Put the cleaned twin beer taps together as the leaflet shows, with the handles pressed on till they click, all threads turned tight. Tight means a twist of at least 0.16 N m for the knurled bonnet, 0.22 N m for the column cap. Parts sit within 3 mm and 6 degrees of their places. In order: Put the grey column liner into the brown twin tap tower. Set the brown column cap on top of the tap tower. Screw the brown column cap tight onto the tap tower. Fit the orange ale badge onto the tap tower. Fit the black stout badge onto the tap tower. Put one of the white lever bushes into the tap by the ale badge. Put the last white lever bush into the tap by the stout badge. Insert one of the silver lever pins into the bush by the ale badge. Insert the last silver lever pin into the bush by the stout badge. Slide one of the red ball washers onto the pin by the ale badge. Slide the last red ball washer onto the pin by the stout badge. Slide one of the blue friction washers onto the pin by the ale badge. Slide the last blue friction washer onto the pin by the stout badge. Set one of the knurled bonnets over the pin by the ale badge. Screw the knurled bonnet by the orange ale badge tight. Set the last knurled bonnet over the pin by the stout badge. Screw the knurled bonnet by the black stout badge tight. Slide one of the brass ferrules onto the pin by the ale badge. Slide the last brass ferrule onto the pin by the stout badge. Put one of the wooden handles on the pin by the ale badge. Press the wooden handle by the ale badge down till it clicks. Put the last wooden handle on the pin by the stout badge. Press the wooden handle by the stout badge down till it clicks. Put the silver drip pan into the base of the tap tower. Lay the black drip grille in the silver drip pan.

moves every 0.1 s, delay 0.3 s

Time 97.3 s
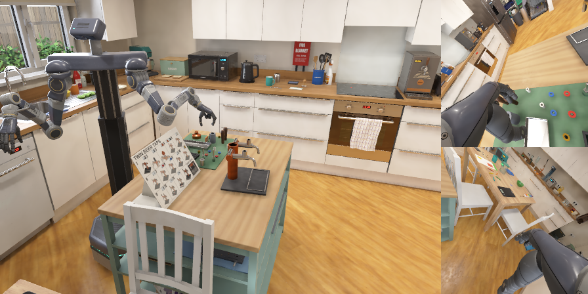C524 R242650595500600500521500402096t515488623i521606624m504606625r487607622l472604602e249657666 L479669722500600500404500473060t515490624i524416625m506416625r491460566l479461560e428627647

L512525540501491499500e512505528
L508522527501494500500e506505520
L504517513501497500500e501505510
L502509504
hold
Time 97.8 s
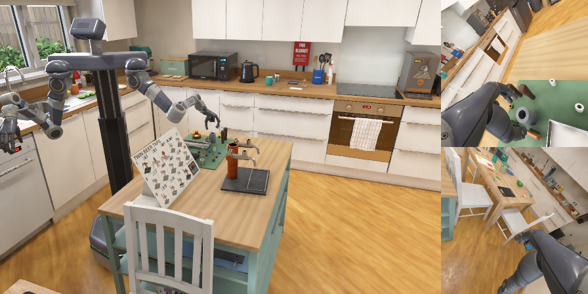C524 R243650595500600500521500402096t515488623i521606624m504606625r487607622l472604602e249657666 L485684744500600499410499457060t515490624i524416625m506416625r491460566l479461560e436630663

hold
hold
hold
hold
L499499501
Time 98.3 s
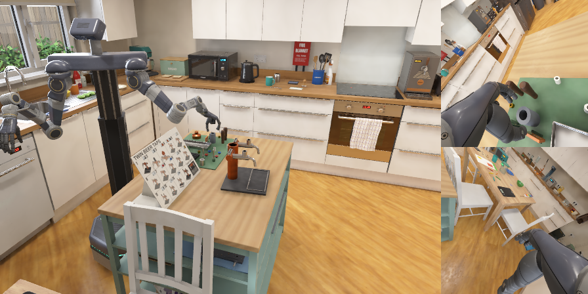C524 R242650595500600500521500402096t515488623i521606624m504606625r487607622l472604602e249657666 L485686745500600500410500457060t515490624i524416625m506416625r491460566l479461560e436631664

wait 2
L499501500
L499507499
L499514498
L499517499
L499515500
L499509501
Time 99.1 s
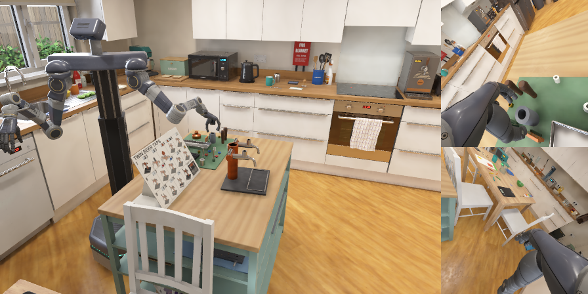C524 R242650595500600500521500402096t515488623i521606624m504606625r487607622l472604602e249657666 L485689744500600500410500457060t515490624i524416625m506416625r491460566l479461560e435632664

hold
hold
hold
Le507491499
Le515480498
Le519473499
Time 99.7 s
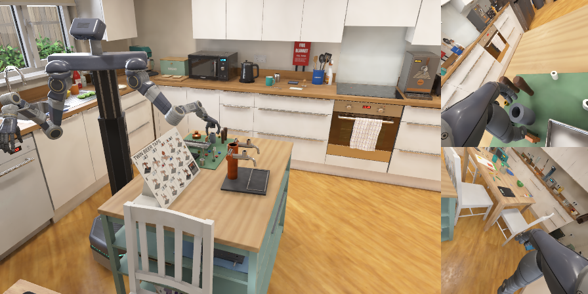C524 R242650595500600500521500402096t515488623i521606624m504606625r487607622l472604602e249657666 L485694744500600500410500457060t515490624i524416625m506416625r491460566l479461560e433634664

Le520471501
Le519470503
Le518470506
Le512479505
hold
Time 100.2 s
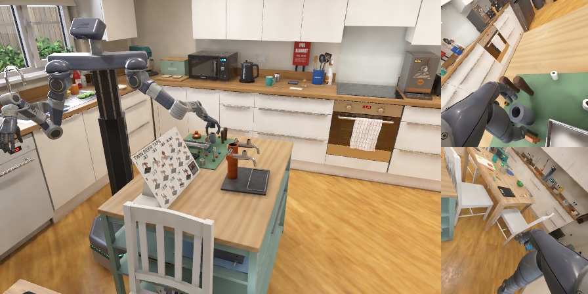C524 R243650595500600500521500402096t515488623i521606624m504606625r487607622l472604602e250657666 L485694744500600500410500457060t515490624i524416625m506416625r491460566l479461560e443620665

hold
Lt500497500i500502500m500501500
Lt500494500i500505500m500505500
hold
Lt500495500i500505500m500505500
Lt500496500i500505500m501505500
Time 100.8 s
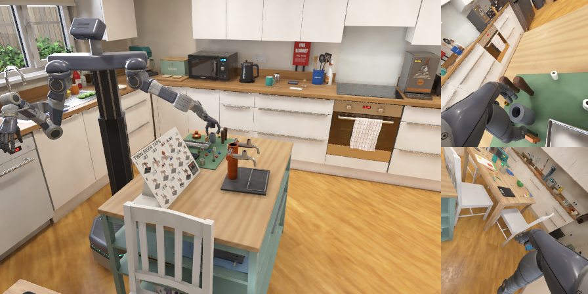C524 R242650595500600500521500402096t515488623i521606624m504606625r487607622l472604602e249657666 L485694744500600500410500457058t515489624i524417625m506417625r491460566l479461560e446615666

Lt500496500i500505500m501505500
Lt500496500i500505500m500505500
Lt500497500i500505500m500505500
Lt500496500i500505500m500505500
Li500505500m500505500
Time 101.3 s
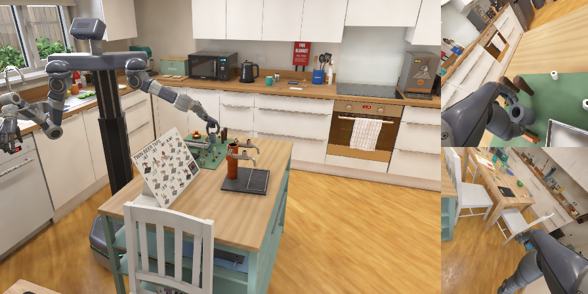C524 R242650595500600500521500402096t515488623i521606624m504606625r487607622l472604602e249657666 L485694744500600500410500457042t515482624i524425625m507425625r491460566l479461560e446615666

Lt500501500i500505500m500499500
Lt500497499i500501499m500501499
Lt500490499i500503499m500504499r499500498l500500498
Lt501486498i499504499m500506499r500500497
Lt501489499m500505499l501500497
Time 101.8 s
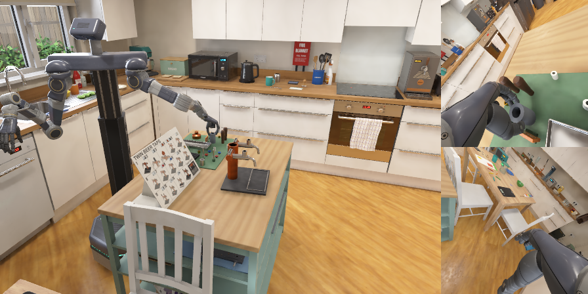C524 R242650595500600500521500402096t515488623i521606624m504606625r487607622l472604602e249657666 L485694744500600500410500457037t515481624i524430625m506429625r491460566l479461560e446615666

Lt501490498i499506499m500506498r500500497
Lr500500497l501499498
L500491500t501489498l500500498
L500478500r500500497l500500498
L501465492l500500498e504477488
L503458482i499506499r500500497l500499498e501471478
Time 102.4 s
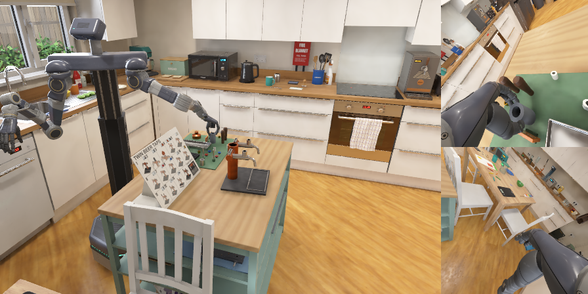C524 R243650595500600500521500402096t515488623i521606624m504606625r487607622l472604602e249657666 L485693744500600500410500457035t515479624i524430625m507429625r490460562l479460556e446614665

L506460470t501487497i499507498m499507498r500499497l500499498e495471470
L508466461500501500500t501485497l500499498e489473465
L510470456l500499498e484475464
L510472456499501500500m500507498r499499499e481473464
L510473456e480473469
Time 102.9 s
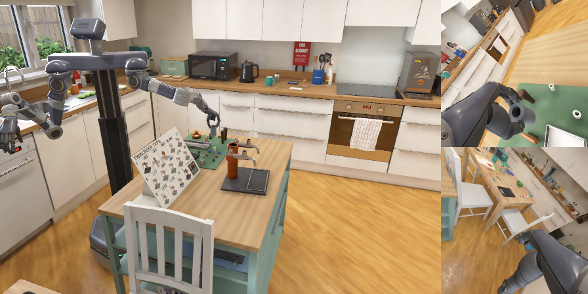C524 R242650595500600500521500402096t515488623i521606624m504606625r487607622l472604602e249657666 L488674734500600500410500457034t515479624i524430625m506430625r491460558l479459553e445600652

L510473457500501500500e477474470
L510472456500502500500r500498499e474475473
L510472456e474476476
L510473456e474476480
L510473456500501501500
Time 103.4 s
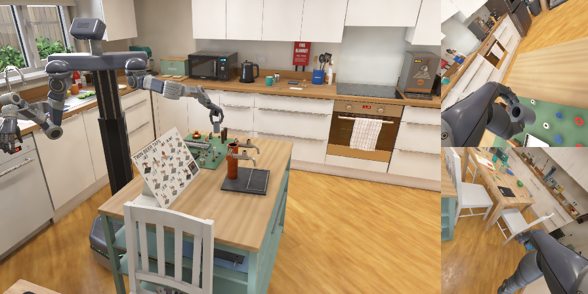C524 R243650595500600500521500402096t515488623i521606624m504606625r487607622l472604602e250657666 L494659708500600500409501459034t516479624i524430625m506430625r490459557l478458551e432586634

L510472455
L510474455500501500500e475491485
L511477454e478494488
L511479454499501500500
L511481453
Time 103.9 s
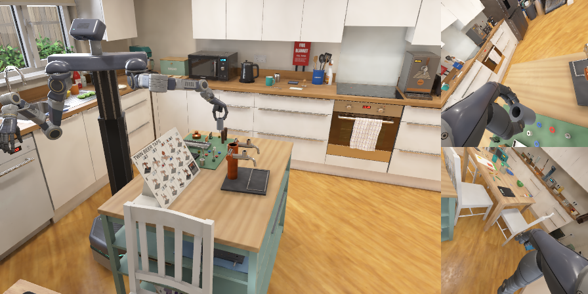C524 R242650595500600500521500402096t515488623i521606624m504606625r487607622l472604602e249657666 L500644683500600500408500461034t516479624i524430625m506430625r490457556l478458551e418577624

L511483451500501500500e487506493
L512488450500502500500e490505495
L512491450e495507497
L512495450499501500500e497510498
L512498449t500486497i499507499e503512500
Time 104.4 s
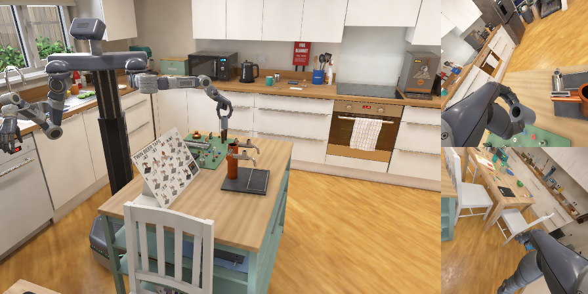C524 R242650595500600500521500402096t515488623i521606624m504606625r487607622l472604602e250657666 L507633653500600500407500463034t516479624i524430625m506430625r490457556l478458551e409578619

L511501451499501500500e507511502
Re499500499 L511502454e509510503
L508507466500501500500e509511503
L504513482e505510502
L502513494e502507501
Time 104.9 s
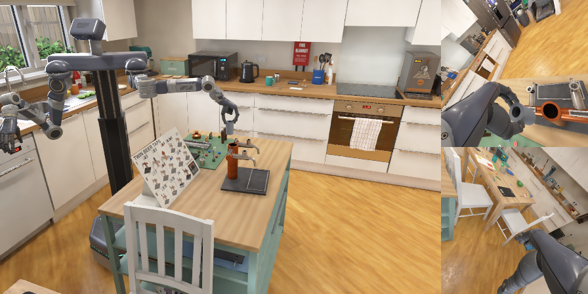C524 R242650595500600500521500402096t515488623i521606624m504606625r487607622l472604602e249657666 L514632627500600500406500465034t515479624i523430625m506430625r490457556l478458551e411584619

hold
hold
hold
L500504499499500499500
L502509497
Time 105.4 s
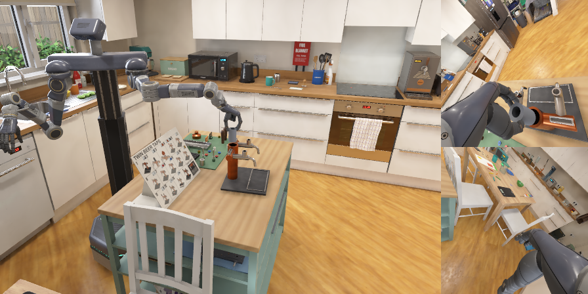C524 R243650595500600500521500402096t515488623i521606624m504606625r487607622l472604602e249657666 L516637620500600500406500465034t515479624i523430625m506430625r490457556l478458551e413587620

L502511498
L501509501
L500508502
L499506501
L499503501
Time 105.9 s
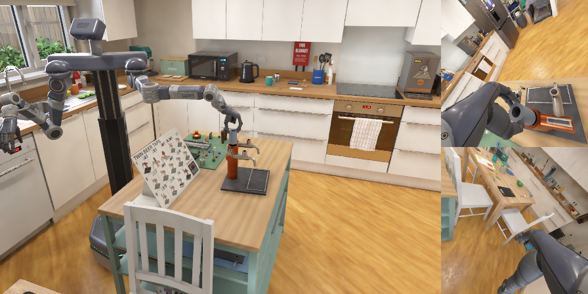C524 R242650595500600500521500402096t515488623i521606624m504606625r487607622l472604602e249657666 L517640618501600499406500465034t515479624i523430625m506430625r490457556l478458551e413590620

hold
L499499501
hold
hold
hold
hold
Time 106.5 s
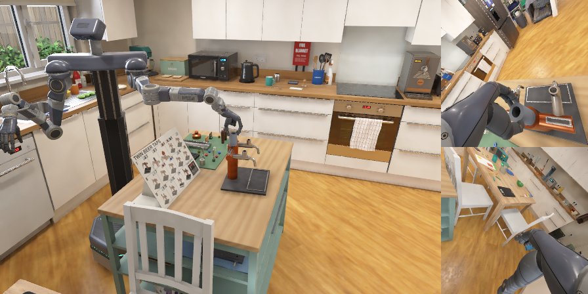C524 R242650595500600500521500402096t515488623i521606624m504606625r487607622l472604602e249657666 L517643618501600499406500465034t515479624i523430625m506430625r490457556l478458551e413591620

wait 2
L499506502
L499514502
L499518501
L500517501
L500516501e501507502
L499513501e501504501
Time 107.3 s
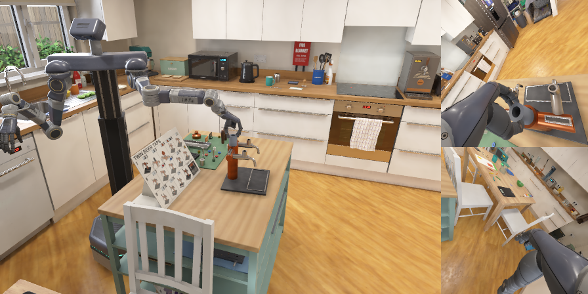C524 R242650595500600500521500402096t515488623i521606624m504606625r487607622l472604602e249657666 L516648619501600499406500465034t515479624i523430625m506430625r490457556l478458551e413594621

L499511501
L499509501
L499504501
hold
hold
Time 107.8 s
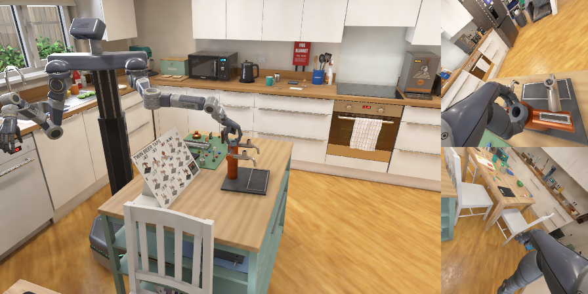C524 R242650595500600500521500402096t515488623i521606624m504606625r487607622l472604602e250657666 L516656618501600499406500466034t515479624i523430625m506430625r490457556l478458551e414597621

Lt500489498i499506499m500505498
Lt500496500i500502500m500502500
Lt500501500i500499500m500499500
L500499501t500502500i500498500m500498500
Lt500503500i500496500m500497500
Lt500504500i500496500m500496500
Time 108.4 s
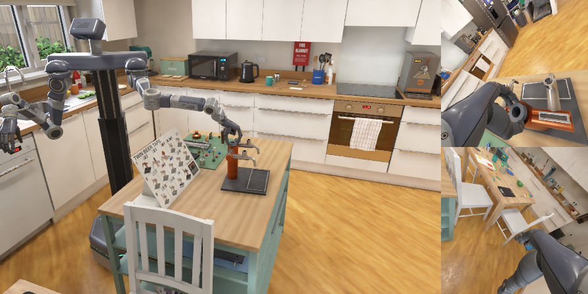C524 R242650595500600500521500402096t515488623i521606624m504606625r487607622l472604602e250657666 L516656619501600499406500465036t515480625i524430626m506429625r490457556l478458551e413598621

Lt500511500i500487500m500488500r500502504l500500503
Lt500518500i500481500m500481500r500501504l500501503
Lt500517500i500480500m500480500r500502507l501502506
hold
Lr500500504l500500503
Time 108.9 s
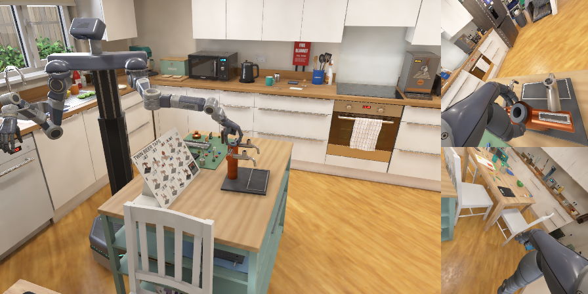C524 R242650595500600500521500402096t515488623i521606624m504606625r487607622l472604602e250657666 L517656619501600499406500465060t515491625i524416626m506417626r490459559l478459553e414598621

Lr500500502l500500502
Lr500500502l500500502
Ll501501502
L499497502
L498487504r500500501
L496477508500499500500
L490476522500495500500
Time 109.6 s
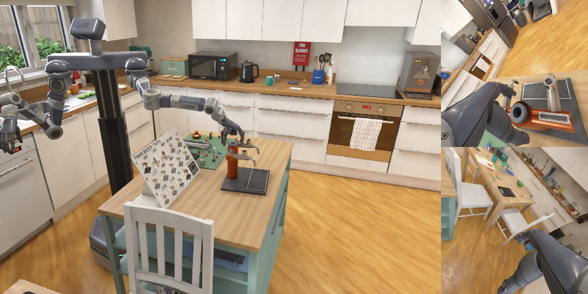C524 R242650595500600500521500402096t515488623i521606624m504606625r487607622l472604602e250657666 L517656619501600499406500465084t515502624i524404626m506404625r490459565l479461559e414597621

L483482539500492500500e485488492
L480489547500490500500e486491493
L479497550500490501500e487496495
L479501550500490500500e490497496
L480502550500489500500e492498497
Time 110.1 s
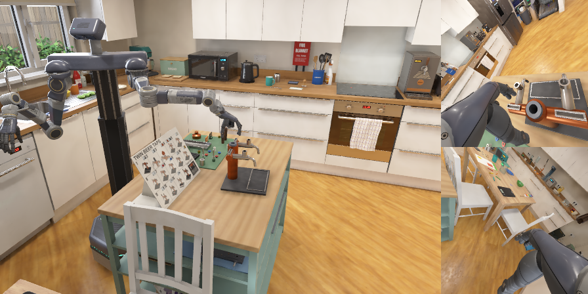C524 R242650595500600500521500402096t515488623i521606624m504606625r487607622l472604602e250657666 L511646631501600499410501457084t515502624i524404626m506404625r490459566l479461560e408592618

L480503550500489501500e497500499
L480506550500490501500e500500500
L480509550501490500500e502503501
L480511549501489500500e504506502
L480513548500489500500e509505504
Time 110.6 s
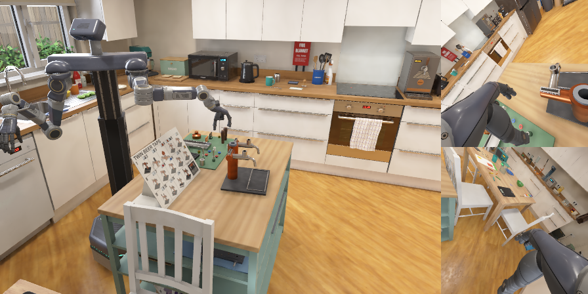C524 R242650595500600500521500402096t515488623i521606624m504606625r487607622l472604602e249657666 L500647658501600499420500440084t515502624i524404626m506404625r490459566l479461560e405590617

L480515548500490500500e512504505
L480516548500490500500e514505506
L480517548500490500500e516509508
L481518547501490501500e519509510
L481520547501490501500
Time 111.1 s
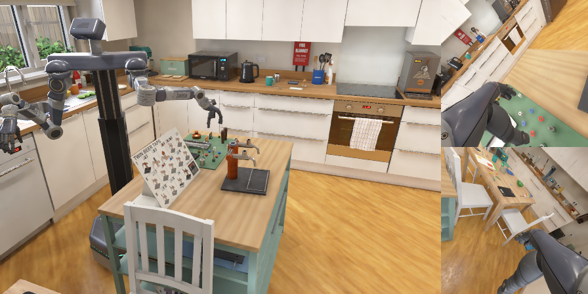C524 R242650595500600500521500402096t515488623i521606624m504606625r487607622l472604602e249657666 L488654685501600499433500425084t515502624i524404626m506404625r490459566l479461560e410593619

L481520546500490500500
L481521546500490500500e523514517
L482521546500491500500e524514519
L481521546500491500500e524516522
L481521546500490500500e523518524
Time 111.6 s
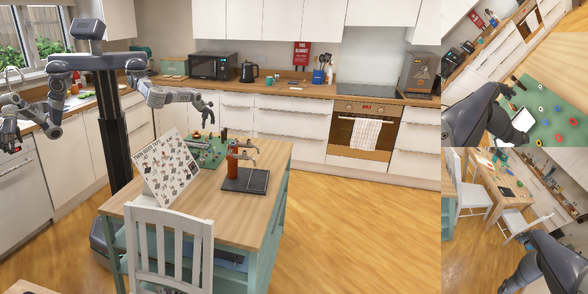C524 R242650595500600500521500402096t515488623i521606624m504606625r487607622l472604602e250657666 L477665710500600500449500414084t515502624i524404626m506404625r490459566l479461560e422599627

L481521545500490500500e521520527
L481521545501490500500e519520528
L481521546501490499500e519519532
L481521546500491499500
L481521545500491500500
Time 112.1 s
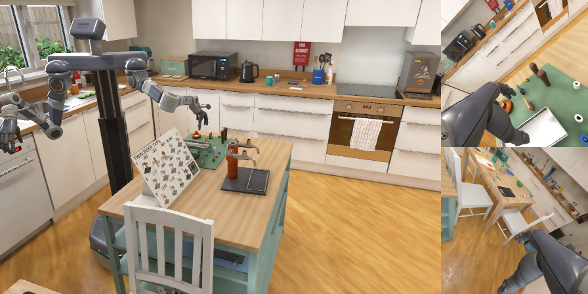C524 R242650595500600500521500402096t515488623i521606624m504606625r487607622l472604602e250657666 L467677735500600500466500406084t515502624i524404626m506404625r490459566l479461560e435609642

L482521544500491500500
L483521540500491500500e511513536
L488520528501494500500e506509526
L494517514501497500500e501509514
L498510505
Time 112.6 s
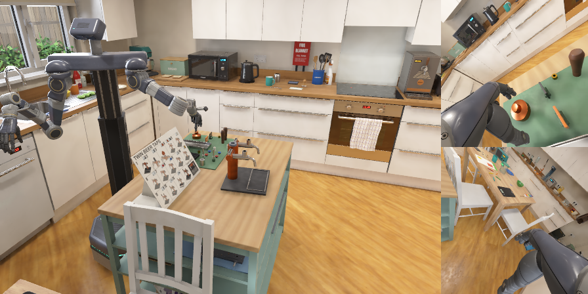C524 R242650595500600500521500402096t515488623i521606624m504606625r487607622l472604602e249657666 L456689760500600500483500401084t515502624i524404626m506404625r490459566l479461560e443619662

hold
hold
hold
hold
hold
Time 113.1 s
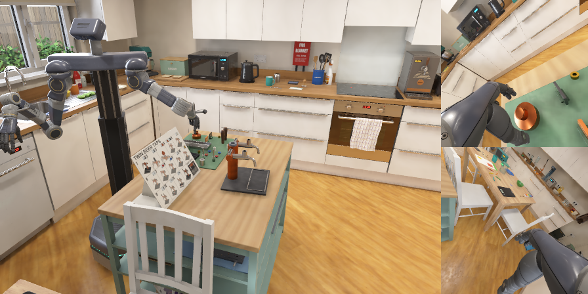C524 R242650595500600500521500402096t515488623i521606624m504606625r487607622l472604602e249657666 L454695766500600500488500401084t515502624i524404626m506404625r490459566l479461560e443622666

hold
L500500500
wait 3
L500507501
L500514501
L500516501
L500516501
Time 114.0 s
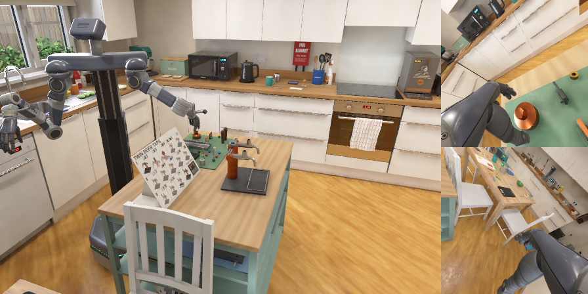C524 R242650595500600500521500402096t515488623i521606624m504606625r487607622l472604602e249657666 L454696765500600501488501401084t515502624i524404626m506404625r490459566l479461560e443622666

L499515501
L499513501
L499507501
hold
L499500500
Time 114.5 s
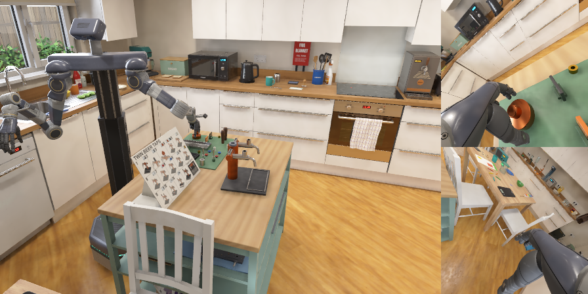C524 R242650595500600500521500402096t515488623i521606624m504606625r487607622l472604602e249657666 L454705766500600500488501401084t515502624i524404626m506404625r490459566l479461560e441626668

L499500500499500500500
hold
hold
Lt500496500i500502500m500504500
Li500503500m500505500
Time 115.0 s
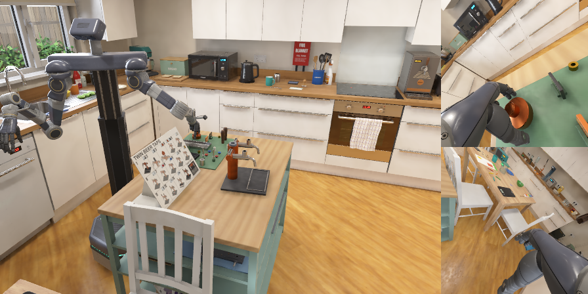C524 R242650595500600500521500402096t515488623i521606624m504606625r487607622l472604602e249657666 L454706766500600500488500401084t515502624i524404626m506404625r490459566l479461560e441627668

Lt500496500
Lt500496500i500503500m500505500
L500500501t500496500i500503500m500505500
Lt500496500m500505500
Lt500496500i500503500m500505500
Lt500496500i500503500m500505500
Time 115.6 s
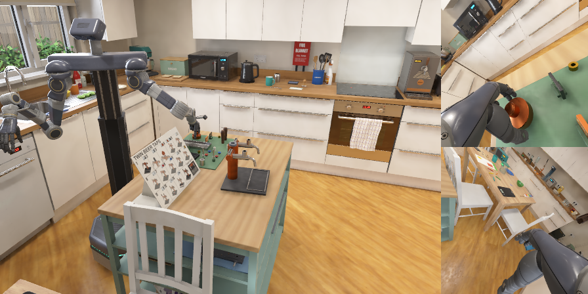C524 R242650595500600500521500402096t515488623i521606624m504606625r487607622l472604602e249657666 L454706766500600500488500401072t515496625i524408626m506411625r490459566l479461560e441627669

Lt500496500m500505500
Lt500501500i500503500m501500500
hold
Li500503500
Li500503500
Li500503500
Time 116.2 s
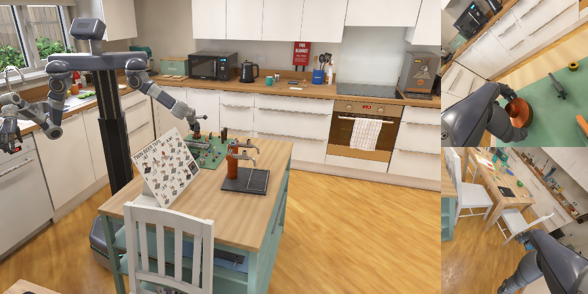C524 R242650595500600500521500402096t515488623i521606624m504606625r487607622l472604602e249657666 L454706766500600500488500401065t515494625i523413626m506415626r490459566l479461560e441627669

Li500503500
Li500499500
Lt500492500i500502500m499504499r500500499l500500499
Lt501483499i500506499m499508498r500500497l500500497
Lt501477498i499510499m499511498
Li499510499r500500497
L500497500t501478497i499512499m500513498r500500497l501499497
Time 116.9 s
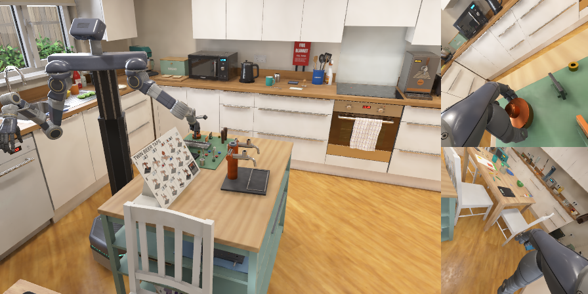C524 R242650595500600500521500402096t515488623i521606624m504606625r487607622l472604602e249657666 L454706766500600500488500401062t515492625i524416626m506416625r490459565l479461559e441627669

L500486500e504491496
L501473497r500500497e506485491
L506465484500502500500r500500497l500500498e503481479
L512462471500505500500e499478468
L515466462500506500500m500512498r500499497l500500498e494476462
